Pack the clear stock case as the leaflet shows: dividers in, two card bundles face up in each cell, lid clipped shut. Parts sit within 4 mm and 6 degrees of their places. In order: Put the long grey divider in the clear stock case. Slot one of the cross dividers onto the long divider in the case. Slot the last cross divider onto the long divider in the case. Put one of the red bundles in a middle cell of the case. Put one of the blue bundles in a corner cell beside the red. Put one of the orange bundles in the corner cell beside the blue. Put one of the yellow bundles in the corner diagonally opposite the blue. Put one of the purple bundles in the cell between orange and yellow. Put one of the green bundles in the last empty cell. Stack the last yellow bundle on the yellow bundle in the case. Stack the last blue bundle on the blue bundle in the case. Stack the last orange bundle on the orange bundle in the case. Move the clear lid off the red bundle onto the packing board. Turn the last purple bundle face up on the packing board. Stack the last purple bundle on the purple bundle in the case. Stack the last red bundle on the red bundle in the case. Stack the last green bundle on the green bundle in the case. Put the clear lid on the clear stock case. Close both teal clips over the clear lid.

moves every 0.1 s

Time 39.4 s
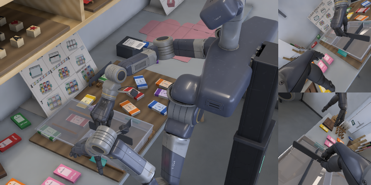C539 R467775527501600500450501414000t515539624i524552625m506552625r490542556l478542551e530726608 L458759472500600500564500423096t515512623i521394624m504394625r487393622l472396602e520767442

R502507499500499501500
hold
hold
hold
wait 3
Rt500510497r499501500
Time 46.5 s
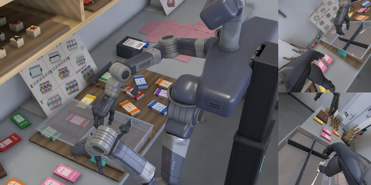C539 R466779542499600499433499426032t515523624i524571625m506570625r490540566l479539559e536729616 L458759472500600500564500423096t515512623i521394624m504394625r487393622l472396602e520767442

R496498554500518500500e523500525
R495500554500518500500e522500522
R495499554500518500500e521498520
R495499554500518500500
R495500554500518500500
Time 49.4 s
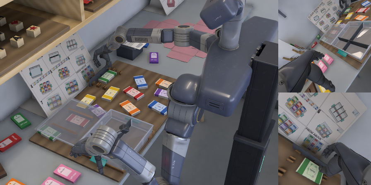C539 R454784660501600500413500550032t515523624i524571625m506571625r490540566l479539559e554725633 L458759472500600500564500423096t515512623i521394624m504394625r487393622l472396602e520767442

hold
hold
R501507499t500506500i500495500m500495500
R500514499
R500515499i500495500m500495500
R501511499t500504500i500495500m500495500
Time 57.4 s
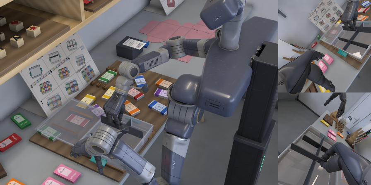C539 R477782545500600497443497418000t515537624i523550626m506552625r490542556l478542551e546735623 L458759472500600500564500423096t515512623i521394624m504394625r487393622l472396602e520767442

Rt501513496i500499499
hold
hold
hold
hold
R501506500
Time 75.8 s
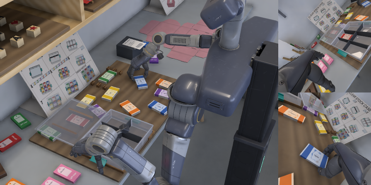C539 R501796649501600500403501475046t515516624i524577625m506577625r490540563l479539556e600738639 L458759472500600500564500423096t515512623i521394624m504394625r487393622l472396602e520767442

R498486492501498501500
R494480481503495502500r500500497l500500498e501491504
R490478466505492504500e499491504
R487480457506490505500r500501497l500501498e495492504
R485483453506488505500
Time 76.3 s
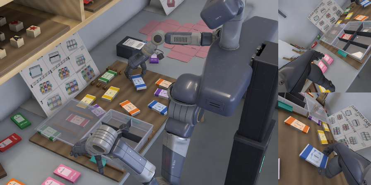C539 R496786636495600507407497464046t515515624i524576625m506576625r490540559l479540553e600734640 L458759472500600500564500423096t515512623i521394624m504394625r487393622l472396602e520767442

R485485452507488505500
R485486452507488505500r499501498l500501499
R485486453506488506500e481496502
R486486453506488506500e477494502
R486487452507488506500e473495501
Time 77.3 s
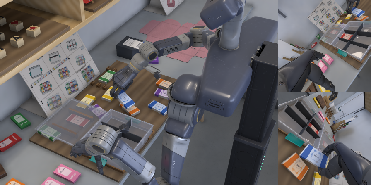C539 R478772584468592524433496425046t516515624i524576625m506576625r490543556l478542550e572729640 L458759472500600500564500423096t515512623i521394624m504394625r487393622l472396602e520767442

R486489453507488506500e460493487
R486492454507489506500
R488497461505490505500
R493504474503493503500
R497506486502496502500
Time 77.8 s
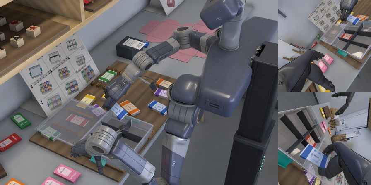C539 R470769563455585527449500414046t516515624i524576625m506576625r490543556l478542550e554728632 L458759472500600500564500423096t515512623i521394624m504394625r487393622l472396602e520767442

hold
hold
hold
hold
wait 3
R502499501
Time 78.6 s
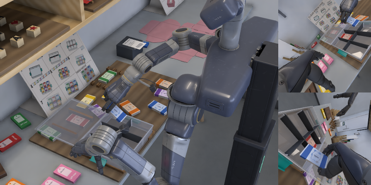C539 R469770561454585526450500413046t516515624i524576625m506576625r490543556l478542550e553729631 L458759472500600500564500423096t515512623i521394624m504394625r487393622l472396602e520767442

hold
hold
hold
R502507500
R503516499501501500500
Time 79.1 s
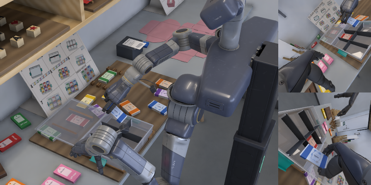C539 R470772561454585527450500413046t516515624i524576625m506576625r490543556l478542550e553729631 L458759472500600500564500423096t515512623i521394624m504394625r487393622l472396602e520767442

R504523498
R505526498e505515496
R505521499e505511498
R505514498e503507498
R503507499
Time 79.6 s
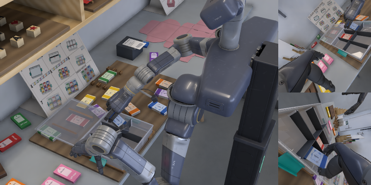C539 R471783560455585528449501414046t516515624i524576625m506576625r490543556l478542550e555736630 L458759472500600500564500423096t515512623i521394624m504394625r487393622l472396602e520767442

hold
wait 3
Rt500506500i500497500m500497500
R501500500t501500500i500499500m500499500
Rt500498500i500502500m500501500
Rt500498500i500503500m500503500
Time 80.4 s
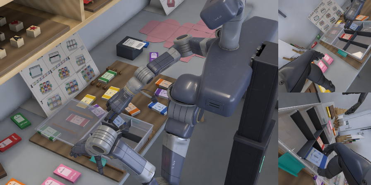C539 R471784560455585528449501414049t516513624i524577625m507577626r490543556l478542550e555736629 L458759472500600500564500423096t515512623i521394624m504394625r487393622l472396602e520767442

R502500500t500497500i500504500m500504500
Rt500496500i500505500m500506500r500499502l500499501
Rt499498500r500496503l501498505
Rt499497500r500499505l500498504
R501498502t499495500i500503500m500503500r500499504l501498504
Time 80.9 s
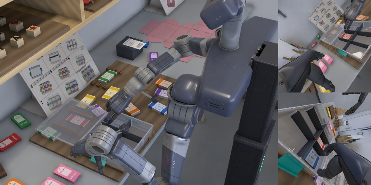C539 R471784560455585528449501414056t515512624i524582625m507583626r490541560l478540554e556736629 L458759472500600500564500423096t515512623i521394624m504394625r487393622l472396602e520767442

R502493506499502499500t499494500i500505500m500503500r500501505l500499505
R504487511497503497500t500493500i499504500
R507487519494506494500t500497500r500501503
R510492527492508491500r500500502
R511496530491509490500t500501500l501500501
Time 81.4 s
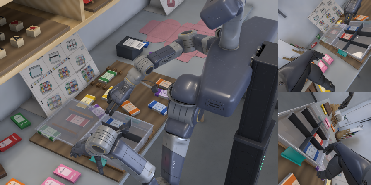C539 R475779570466591523441499419065t515506624i523587625m507586626r490541565l478539559e560733634 L458759472500600500564500423096t515512623i521394624m504394625r487393622l472396602e520767442

R510498531491509490500
R511500531491509490500r500499501e519495510
R511502531490510490500t500501500e519496509
R510504532491510489500
R510507532491509489500
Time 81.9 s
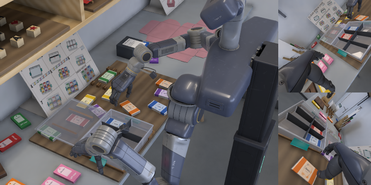C539 R481781587488599510427498432064t515507624i523587625m507586626r490540566l479539560e571731639 L458759472500600500564500423096t515512623i521394624m504394625r487393622l472396602e520767442

R510513530491509490500
R509519527492508491500
R507521517495505494500
R504518508498503498500
R502511502
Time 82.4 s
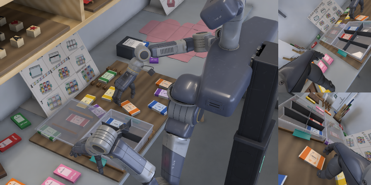C539 R485790596500600500420500440064t515507624i523587625m507586626r490540566l479539560e577737638 L458759472500600500564500423096t515512623i521394624m504394625r487393622l472396602e520767442

R501503500500500500500
hold
hold
hold
R500506500t500505500i500495500m500495500e498499500
R500512500
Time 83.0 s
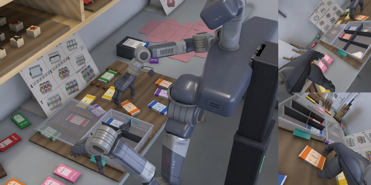C539 R484792596500600500420500440063t515508624i523586625m507585626r490540566l479539560e577737638 L458759472500600500564500423096t515512623i521394624m504394625r487393622l472396602e520767442

R500512500t500505500m500495500
R501508500t500504500i501495500m500495500
R501503500t500504500i501495500m500495500
Rt500504500i500495500m500495500
Rt500504500i500495500m500494500
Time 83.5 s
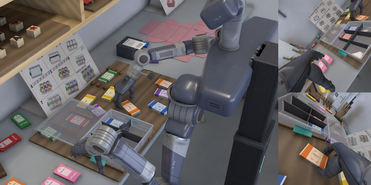C539 R484796596500600500420500440048t515514624i524577625m507577626r490540566l479539560e577739637 L458759472500600500564500423096t515512623i521394624m504394625r487393622l472396602e520767442

Rt500499500i500495500m500499500
Rt500502500i500499500m500498499
Rt500508499i499498499m500497498r500500499l500500499
Rt501513498i499497499m500495498r500500497l500500497
Rt501513498i499496499l501500497
R501498499i500494499m499494499r500500497
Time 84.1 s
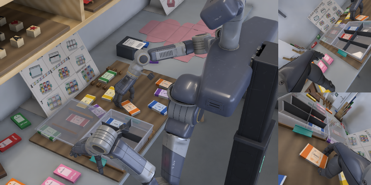C539 R484796596500600500420500440046t515515624i523576625m507576625r490540563l479539557e577739637 L458759472500600500564500423096t515512623i521394624m504394625r487393622l472396602e520767442

R501489499r500500497l501501497
R502477496501499501500
R504467487503497503500r500500497
R506462477505495505500m500494499r500500497l500500498e496481507
R508466467507493508500e493482506
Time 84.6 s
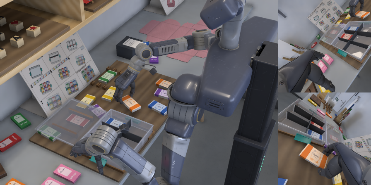C539 R485783591496600504423499436046t515515624i524576625m506576625r490540559l479540554e576733640 L458759472500600500564500423096t515512623i521394624m504394625r487393622l472396602e520767442

R509475459508491510500r500501497l500500498e489488502
R510484456509490510500
R510489456509489510500
R510491456509489511500t500512499r499501499l500501499
R511492456509490511500
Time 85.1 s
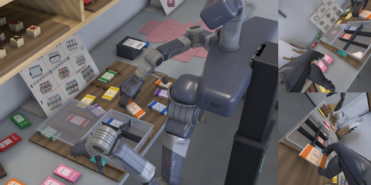C539 R489773568474595518437498423046t515515624i524576625m506576625r490541557l479540552e568730638 L458759472500600500564500423096t515512623i521394624m504394625r487393622l472396602e520767442

R511493456509490510500
R510493459508490510500i499495500r500502499l500501499
R508494468506492508500
R506496479504495506500
R503498490
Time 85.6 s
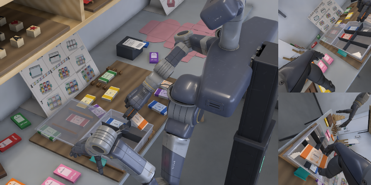C539 R492770549456586525450500414046t515515624i523576626m506576625r490543556l478542551e555733631 L458759472500600500564500423096t515512623i521394624m504394625r487393622l472396602e520767442

hold
hold
hold
hold
R503507500501500500500
R504515499e503506499
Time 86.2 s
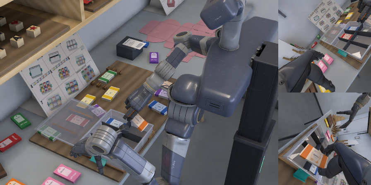C539 R493771548456586526450500413046t515515624i523576626m506576625r490543556l478542551e555734631 L458759472500600500564500423096t515512623i521394624m504394625r487393622l472396602e520767442

R505522499e506510499
R505526498
R505522499
R504514499
R503506499500499500500
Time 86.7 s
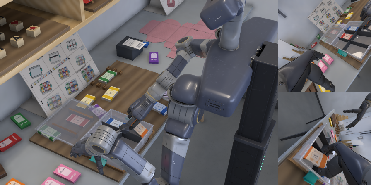C539 R494783547456586526450500414046t515515624i523576626m506576625r490543556l478542551e558740629 L458759472500600500564500423096t515512623i521394624m504394625r487393622l472396602e520767442

hold
hold
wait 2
R501501500t500506500i500497500m500497500
Rt499500500i500499500m500499500
Rt500499500i500502500m500501500
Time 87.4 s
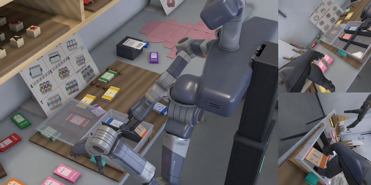C539 R495783547456586526451501413047t515515625i523576626m506576626r490543556l478542551e558740629 L458759472500600500564500423096t515512623i521394624m504394625r487393622l472396602e520767442

Rt500498500i500503500m500503500
Rt500497500i500504500m500504500
R501500501t500495500i500506500m500506500r500499502l500499501
Rt500497500i500504500r500496504l501498505
Rr500499505l500499504
